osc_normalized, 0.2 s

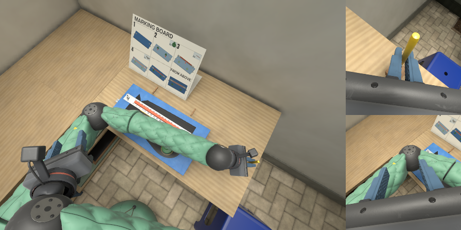R 519 282 421, 32 76 -57, 92 -38 1, 55. L 883 -179 137, 49 -63 -60, -79 -62 0, 8. Camera 647 24 820, 24 25 -94, 67 -74 -2

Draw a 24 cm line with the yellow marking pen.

[0.000, 0.000, 0.000, 0.000, 0.000, 0.000, 0.00, -0.002, -0.003, -0.034, 0.000, 0.000, 0.000, 1.00]
